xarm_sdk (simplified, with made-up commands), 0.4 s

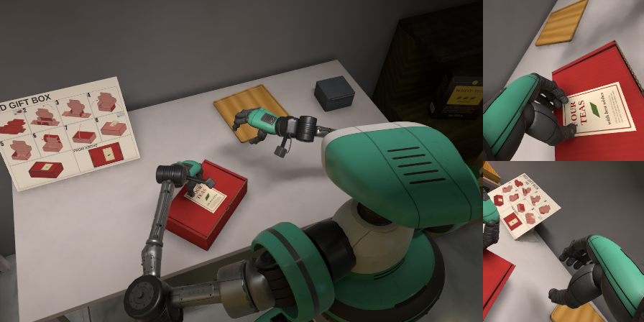R 546 14 215, 45 25 -86, 74 43 51, 50, tips 15 14 125, 21 79 126, 4 79 126, -12 79 122, -28 82 109. L 515 211 103, 0 0 -100, -72 70 0, 36, tips 15 -21 124, 21 -73 125, 4 -72 125, -12 -73 122, -28 -75 109. Base. Camera -194 464 1174, 53 -32 -78, -50 -87 1
right.set_servo_cartesian([546.0, 13.8, 214.7, 149.1, 0.5, 120.0])
right.set_gripper_position(443)
right.move_thumb(14.9, 14.2, 124.9)
right.move_index(21.3, 79.3, 125.5)
right.move_middle(3.7, 79.1, 125.6)
right.move_ring(-12.4, 79.4, 121.6)
right.move_little(-27.6, 81.7, 109.5)
left.set_servo_cartesian([514.6, 211.2, 103.4, 180.0, -0.2, -134.3])
left.set_gripper_position(322)
left.move_thumb(14.8, -21.0, 124.4)
left.move_index(20.6, -72.5, 125.4)
left.move_middle(4.0, -72.4, 125.0)
left.move_ring(-12.3, -73.2, 122.0)
left.move_little(-27.6, -75.3, 109.0)
base.move(0.0, 0.0, 0.0)

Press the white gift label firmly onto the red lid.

right.set_servo_cartesian([550.4, 8.2, 217.9, 149.0, 0.6, 119.9])
right.set_gripper_position(444)
right.move_thumb(15.0, 13.9, 124.9)
right.move_index(21.2, 79.4, 125.5)
right.move_middle(3.7, 79.1, 125.5)
right.move_ring(-12.4, 79.6, 121.7)
right.move_little(-27.6, 81.9, 109.5)
left.set_servo_cartesian([454.7, 175.5, 111.4, 180.0, -0.1, -134.3])
left.set_gripper_position(324)
left.move_thumb(14.6, -21.5, 124.5)
left.move_index(20.5, -72.8, 125.5)
left.move_middle(4.0, -72.5, 125.0)
left.move_little(-27.6, -75.2, 109.0)
